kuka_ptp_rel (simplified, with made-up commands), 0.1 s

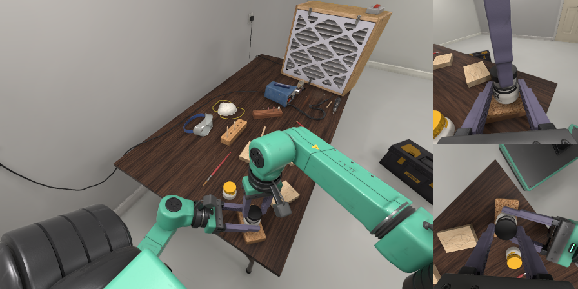R joints 78 -9 -88 59 -102 88 -162, 387 146 98, 0 0 -100, -77 64 0, 40. L joints -32 3 19 106 -91 61 -96, 387 146 54, 66 -68 -31, -72 -70 0, 45. Torso joints 634. Camera 116 54 606, 55 46 -70, 64 -77 0

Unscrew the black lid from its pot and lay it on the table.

R: PTP_REL {A1 0.84, A2 0.11, A3 0.60, A4 0.30, A5 0.49, A6 0.92, A7 0.96}
R: GRIP(0.3)
L: PTP_REL {A1 -0.39, A2 0.39, A3 1.05, A4 0.02, A5 0.91, A6 0.41, A7 -0.04}
L: GRIP(35.2)
